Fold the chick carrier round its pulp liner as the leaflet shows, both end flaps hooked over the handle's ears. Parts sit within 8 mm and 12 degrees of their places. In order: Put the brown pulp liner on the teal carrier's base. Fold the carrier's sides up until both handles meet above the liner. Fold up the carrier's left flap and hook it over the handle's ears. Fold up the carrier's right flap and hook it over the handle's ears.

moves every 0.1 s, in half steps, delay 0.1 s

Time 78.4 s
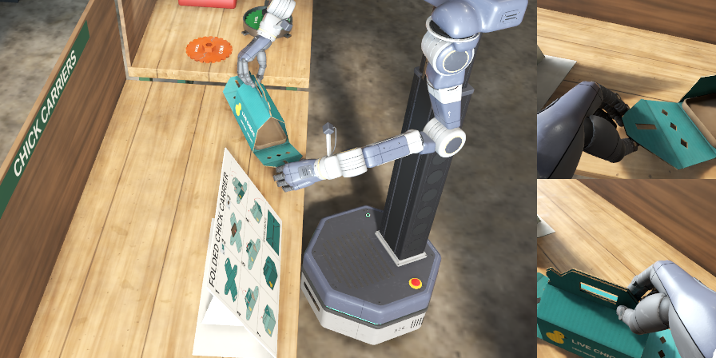C544 R498790660513592464407499464000t516542623i520556624m505556623r488557621l473562609e538718759 L521818596476571566594500534021t515471624i521435626m504435625r488435621l473433609e630789600

R504542500501500508500e516554502 L494460522
R504538500500500506500e518548501 L491458525
R503532501499502503500e515538500 L488458529i500500499
R501526502500502500500e510528498 L485458536
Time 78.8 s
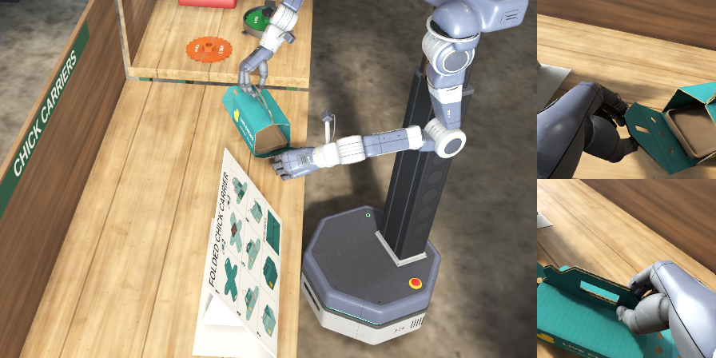C544 R499798659508593464407494464000t515541623i522555624m505555623r488556620l473562609e541729759 L520810600476571566594500534021t515471624i521435626m504435625r488435621l473433609e629789600

R501524502e506520498 L483462544
L483466548
R501512502t502519492i498488495r500501501 L480472551
L479480554
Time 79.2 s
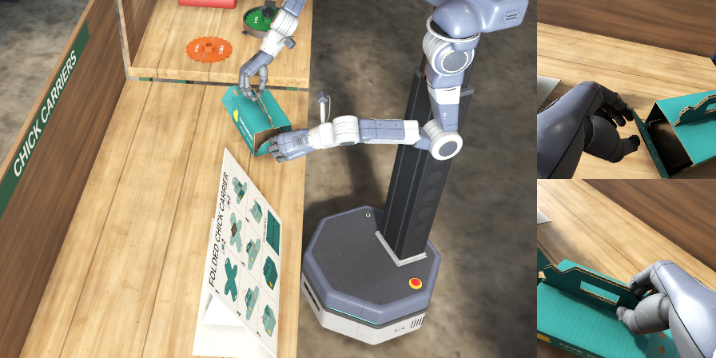C544 R499802659507593464407494464000t515541623i522555624m505555623r488555619l473562609e543733759 L517802610476571566594500534021t515471624i521435625m504435625r488435621l473433609e627790598

L480484551i500500501
Ri500488495r499502501 L489490531
L497498510
hold
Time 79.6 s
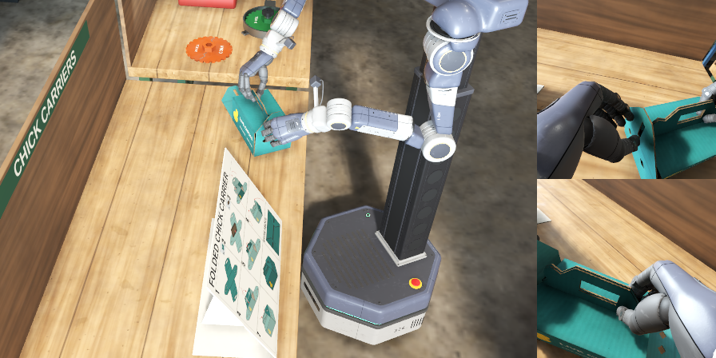C544 R499802659508593464407494464000t515541623i520555624m505555623r488556619l473562609e543733759 L513798620476571566594500534021t515471624i521435625m504435625r488435621l473433609e623790597

hold
R503506503494500511500r500503502 L501502508500498500500
R506506504487500522500 L501500519500496500500
R509506507487502527500 L503498524500496500500
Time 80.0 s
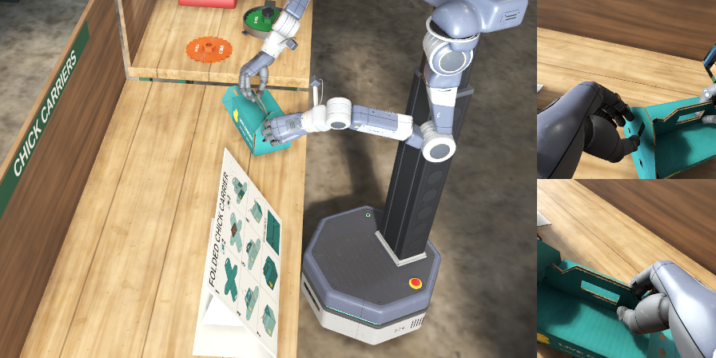C544 R499802659502592462408487464000t515541623i521556624m505555623r488556619l473562609e546736760 L513798621475571566594500535021t515471624i521435626m504435625r488435621l473433609e624790597

R509506505489502526500 L502500521i500501500
R505506502493500516500 L500502511500498500500
L500502504
Rt503517493i499487494m499493497r500500501
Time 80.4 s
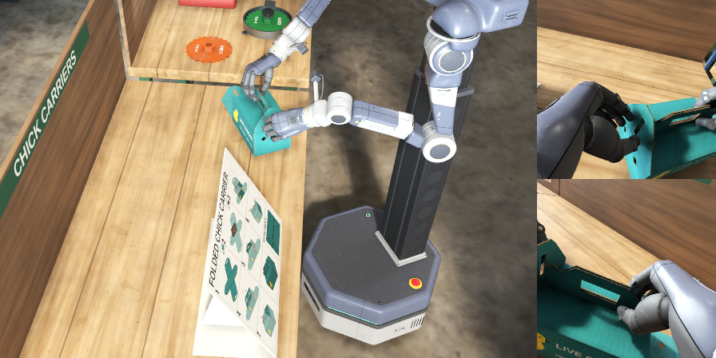C544 R500802660488589456411471466000t515542623i521556624m505555623r488558620l473562609e564750760 L513798624474571565593500537021t515471624i521435626m504435625r488435621l473433609e624790596

Li500500499
hold
Rr500499500
hold
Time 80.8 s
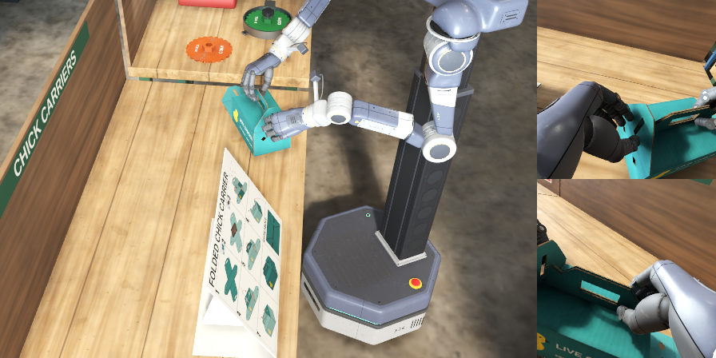C544 R500802660488589456411471465000t515542623i519556624m504555623r488557621l473562609e565750760 L513798625474571565593500537021t515471624i521435625m504435625r488435621l473433609e624790596

hold
L499500507
L494500513
L493500516i500500501
L494500517
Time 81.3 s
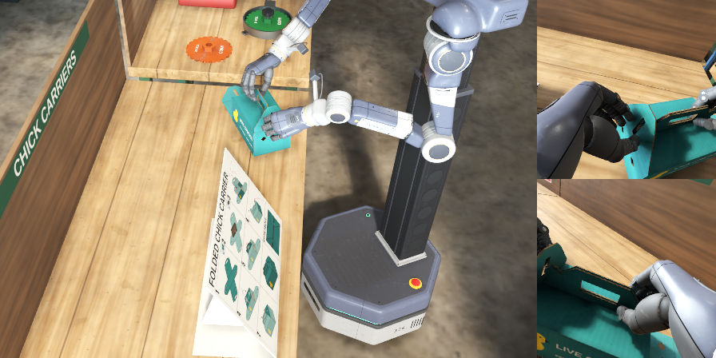C544 R500802660488589456411471465000t515542623i519556624m503555623r488557621l473562609e565750760 L512798626474571565593500537021t515471624i521436625m504435625r488435621l473433609e624790596

L496502517i501500501
L495504515
L495506515
L495508515i501499500
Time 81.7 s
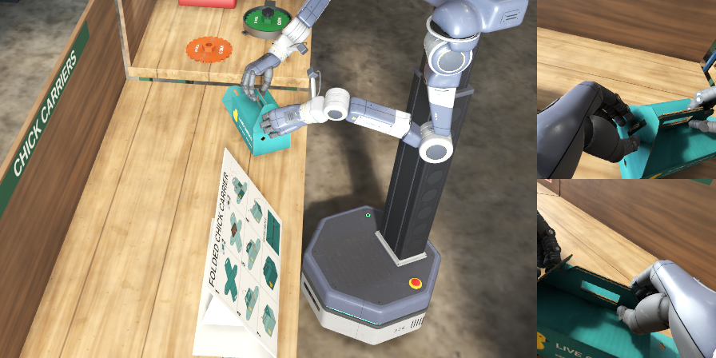C544 R500802660488589456411471465000t515542623i519556624m503555623r488557621l473562609e565750760 L511798629473571565593500538021t515471624i521436626m504435625r488435621l473433609e622790596

L498508512
hold
Li500499500
hold
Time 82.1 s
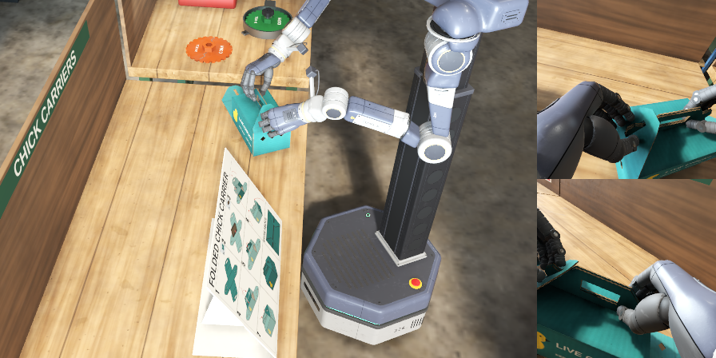C544 R500802660488589456411471465000t515542623i519556624m503555623r488557621l473562609e565750760 L511798630473571565593500537021t514471624i522436625m504435625r488435621l473433609e622790596

Li499499500
Rt502518493i501487495m501495498r500498500 L499508507t502501501
hold
hold
L500504506497500499500
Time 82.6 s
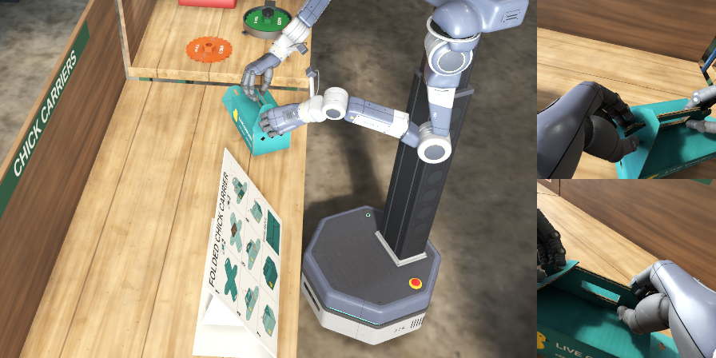C544 R500802660488589456411471465000t515542623i521556625m504555623r488557621l473562609e565750760 L511798630474571565593500537021t514471624i521435625m504435625r488435621l473433609e622790596

L502482499490502496500i500501500
L500458496479504491500t503502500
L492448507471504488500t500501500
L488452524469506489500t499500500
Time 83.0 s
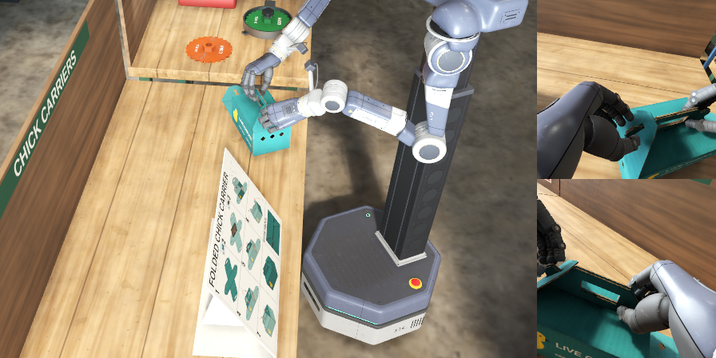C544 R500802660488589456411471465000t515542623i522556625m504555623r488557621l473562609e565750760 L511794630477577560594500535021t516471625i521435625m504435625r488435621l473433609e617791596

Rt503518492m500493497 L491470521480504493500
hold
L502500499
hold
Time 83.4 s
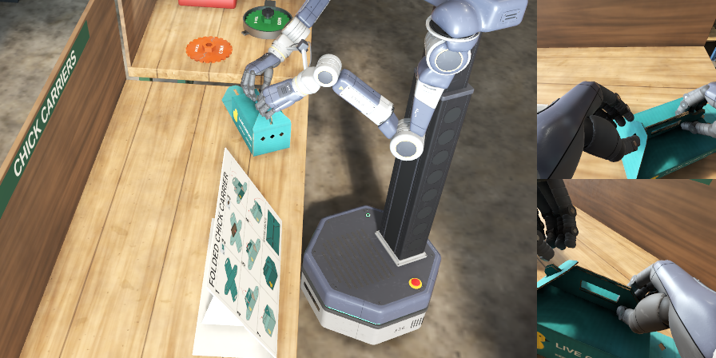C544 R499802660488589456411471465000t515542623i522556625m504555623r488557621l473562609e565750760 L509788633483586548594500533021t515472625i521436625m504435625r488435621l473433609e604790597

hold
hold
R500504500t501509497i499493498m500497499
R500502500t499500500i500499500m500499500r500500501 L500500500
R500500500t500499500i500502500m500502500r500502500l500502500 L499498503497500499500
